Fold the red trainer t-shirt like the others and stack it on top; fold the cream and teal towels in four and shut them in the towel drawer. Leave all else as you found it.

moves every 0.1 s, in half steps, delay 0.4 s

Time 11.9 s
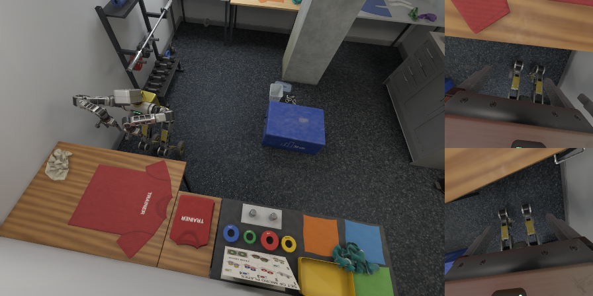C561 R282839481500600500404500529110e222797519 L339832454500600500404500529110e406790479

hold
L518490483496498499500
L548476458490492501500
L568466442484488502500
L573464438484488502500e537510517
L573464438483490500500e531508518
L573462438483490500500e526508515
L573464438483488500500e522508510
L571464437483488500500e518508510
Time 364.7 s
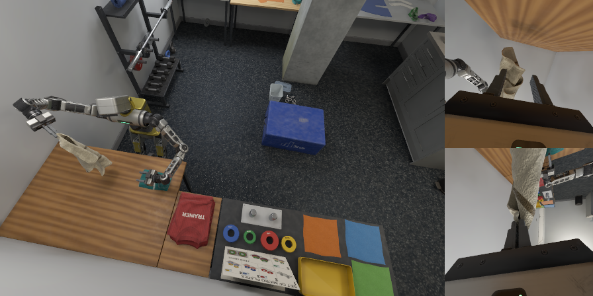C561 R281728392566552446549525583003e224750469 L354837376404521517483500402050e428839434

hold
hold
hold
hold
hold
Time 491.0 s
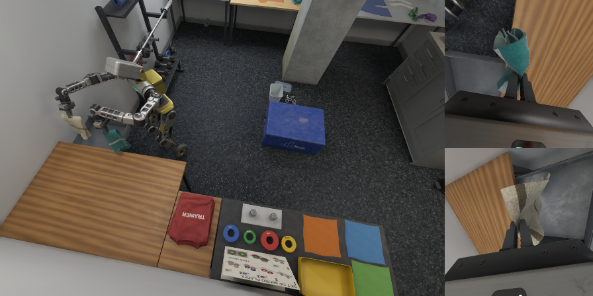C561 R192828499488589455513546588007e225803586 L286815456496597476484476404008e358780461

R495530472493500503500
R495530472493500503500
R497528472493500500500
R496528473493500500500
R495528475492500502500
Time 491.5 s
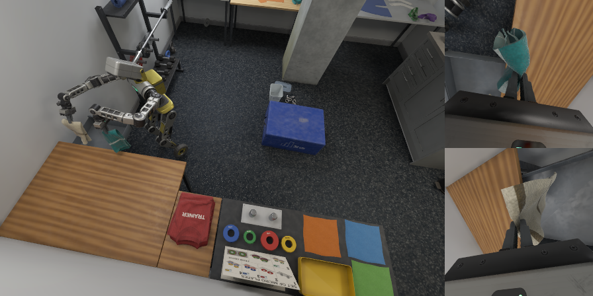C561 R190836491487586450512551585007e227807582 L286815456496597476484476404008e358780461

R494528477492500502500
R497528476492500502500
R497528476
R497526476494500501500
R496522478494500501500
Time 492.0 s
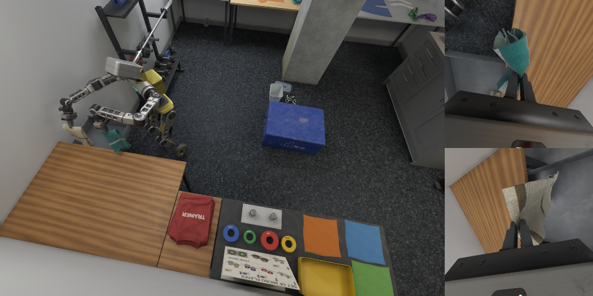C561 R189844484486582445511557582007e230811577 L286815456496597476484476404008e358780461

R496520478494500501500
R496518478
R496516478497500501500
R497508486
hold
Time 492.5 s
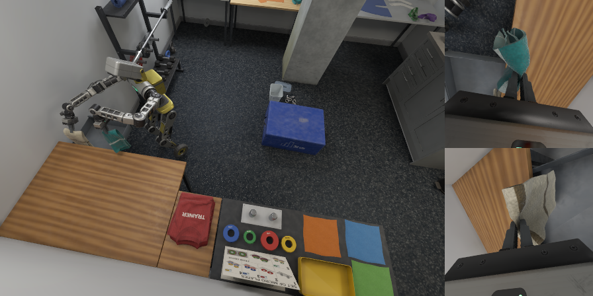C561 R188851478486580441511560579007e234813571 L286815456496597476484476404008e358780461

hold
hold
R500500500
hold
hold
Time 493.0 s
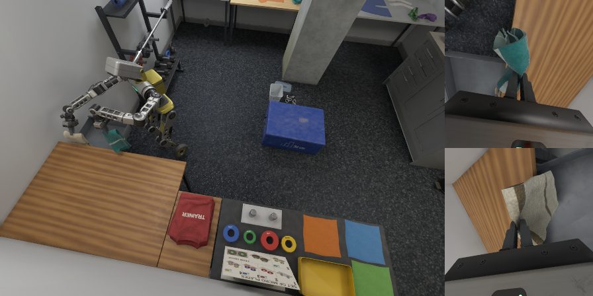C561 R188854475486579440511561578007e238811566 L286815456496597476484476404008e358780461

R500500500497500501500
hold
hold
hold
hold
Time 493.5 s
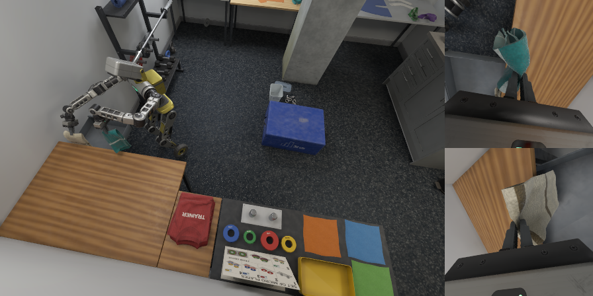C561 R188854475486579440511561578007e237811566 L286815456496597476484476404008e358780461

hold
hold
hold
hold
hold
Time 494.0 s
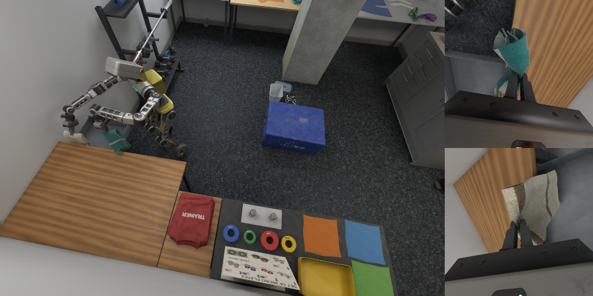C561 R188854475486579440511562578007e237812567 L286815456496597476484476404008e358780461

hold
hold
hold
hold
hold
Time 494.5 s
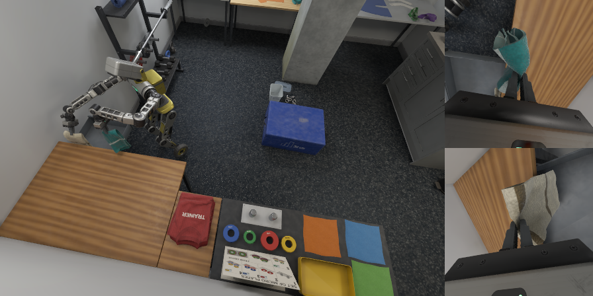C561 R188854475486579440511562578007e237812567 L286815456496597476484476404008e358780461

hold
hold
hold
hold
hold
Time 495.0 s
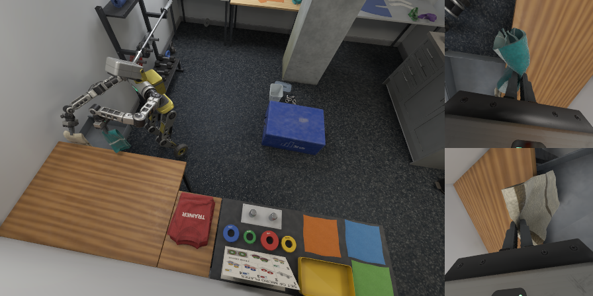C561 R188854475486579440511562578007e237812567 L286815456496597476484476404008e358780461

R501510503500500500500
R500520507502500501500
R499524512503500499500
R501522513
R500518517503500499500
R503516521503500499500
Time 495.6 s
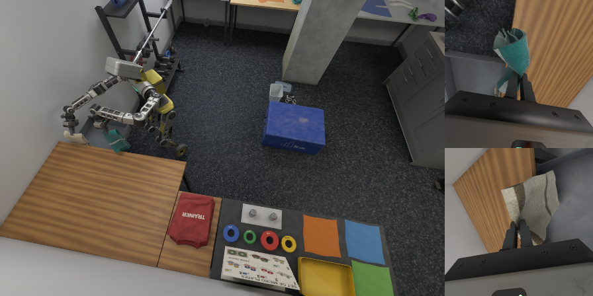C561 R188856476485579441510561579007e237813568 L286815456496597476484476404008e358780461

R505514525504500498500
R505512528504500498500
R504510529504500498500
R504512529505500496500
R506512531505500496500
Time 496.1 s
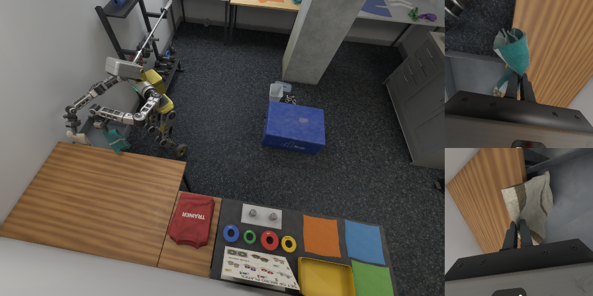C561 R188861481486581443511558581007e233817574 L286815456496597476484476404008e358780461

R506514531507500497500
R505516535507500497500
R505514535505500496500
R505516535507500497500
R507516533507500497500
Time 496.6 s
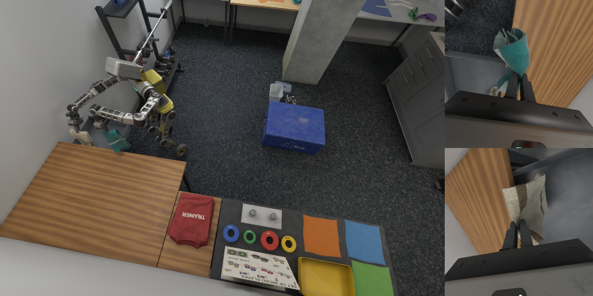C561 R190864488488584446512555583007e230820580 L286815456496597476484476404008e358780461

R507518533507500497500
R505520535507500497500
R505520535508500498500
R505520532509500497500
R507522533508500496500
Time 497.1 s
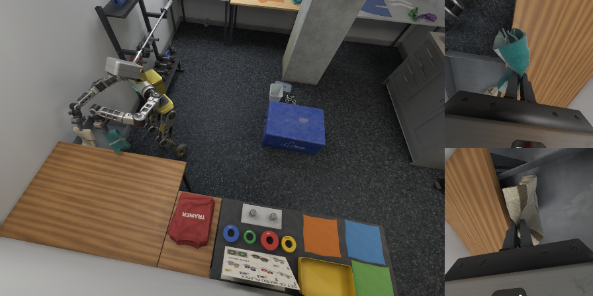C561 R191868497490587451513550586007e227823589 L286815456496597476484476404008e358780461

R507522533507500497500e499516523
R505522535508502498500
R505522532508500498500
R505524532508500498500
R506526531509500497500
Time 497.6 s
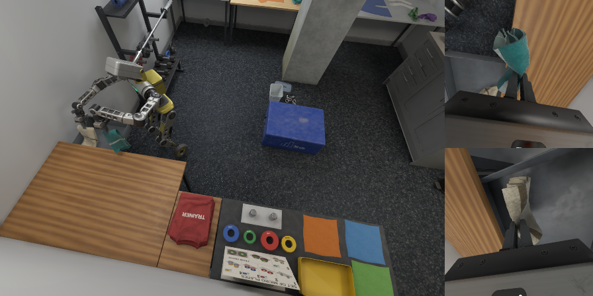C561 R193874507492590457515544589007e226826597 L286815456496597476484476404008e358780461

R505528532509500497500
R506526531508500498500
R506526531510500499500
R504528529510500499500
R504528529508500498500
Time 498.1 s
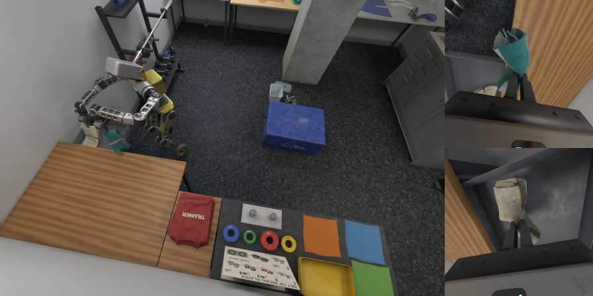C561 R194881516494593464516537592007e226828602 L286815456496597476484476404008e358780461

R504526529508500498500
R504526529509500497500
R505528528511500498500
R505528528510500499500
R505528525508500498500
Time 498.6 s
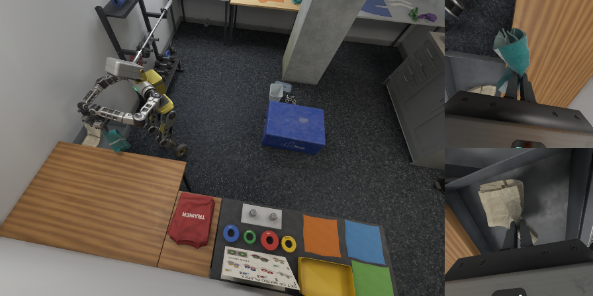C561 R195888523495595470516530594007e226830606 L286815456496597476484476404008e358780461

R503528524508500498500
R503528524508500498500
R503528524510500499500
R504528522510500499500
R504528522509500497500
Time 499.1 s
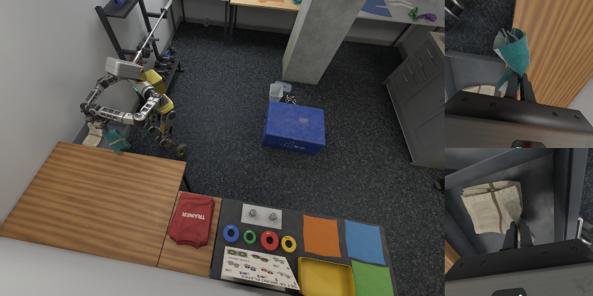C561 R197896531496598479516522596007e226832609 L286815456496597476484476404008e358780461

R503528524509500497500
R504528522510500499500
R505526521508500498500
R503516514506500499500
hold
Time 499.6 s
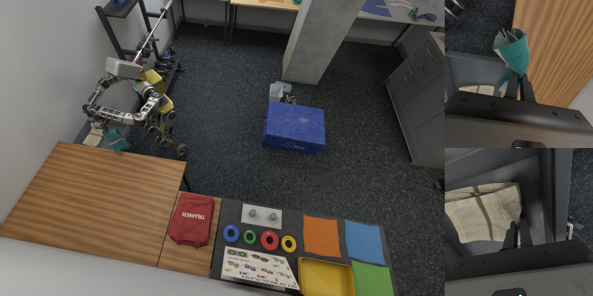C561 R198904537498599486516514598007e227834609 L286815456496597476484476404008e358780461

hold
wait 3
R499500497
hold
hold
hold
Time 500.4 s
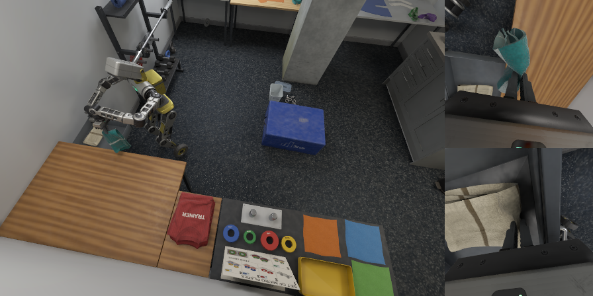C561 R198908540498599490516510598007e228835609 L286815456496597476484476404008e358780461

R501510498508502498500
R503520495514502497519
R502514494
hold
R498498499
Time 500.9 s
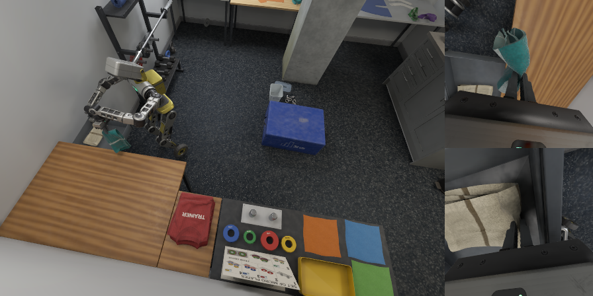C561 R198908540499600492517508598007e228835607 L286815456496597476484476404008e358780461

R501494498
R501478498
R500462500
R500454500
R499454502
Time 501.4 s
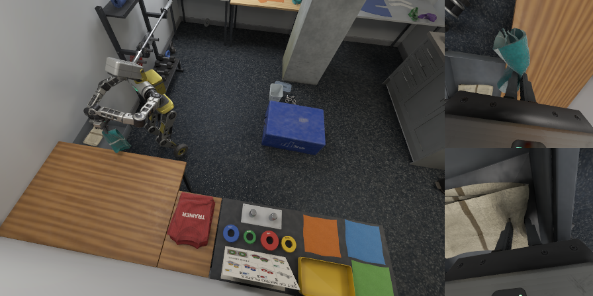C561 R199910539499600496517504598026e228835604 L286815456496597476484476404008e358780461

R499452502
R499448504
R501446506
R502448504
R501446503
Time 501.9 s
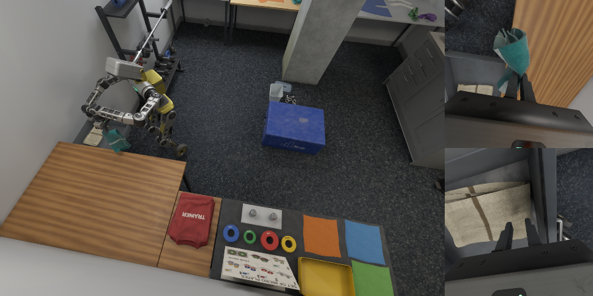C561 R199898539499600496517504598026e226831607 L286815456496597476484476404008e358780461

R500450507
R500464524496500502500
R500482539492500504500
R499490548489500505500
R500490546489500505500
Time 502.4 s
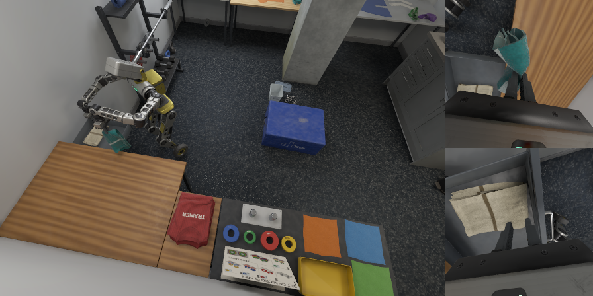C561 R199883540499600496517504598026e224825610 L286815456496597476484476404008e358780461

R500488546489500505500
R499488548489498505500
R498488547489498505500
R500492546488500504500
R503500545483500503500
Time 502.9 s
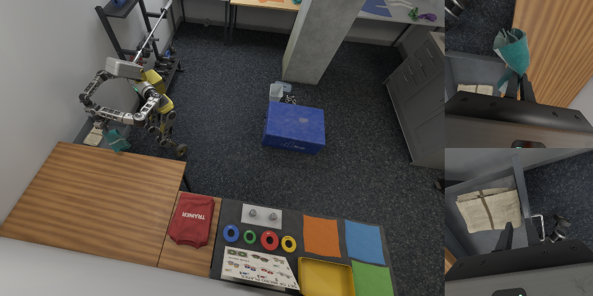C561 R199880551495599488517513598026e224823624 L286815456496597476484476404008e358780461

R506508545481500504500
R508512546479498503500
R508510542479498503500
R505506525486500503500
R502502508
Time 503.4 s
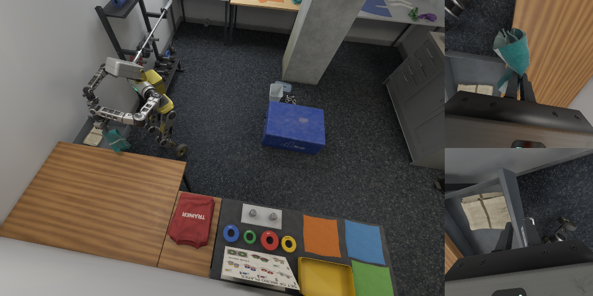C561 R199878565490596473515528595026e229818647 L286815456496597476484476404008e358780461

hold
hold
hold
hold
hold
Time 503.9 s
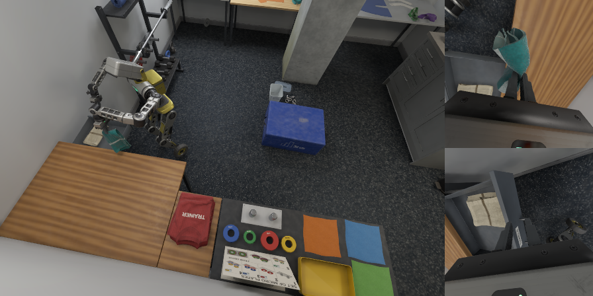C561 R200880570489592463514538591026e234813655 L286815456496597476484476404008e358780461

hold
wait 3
L486500507497500501500
L470500516
L462500520496502502500
L463500519496502502500
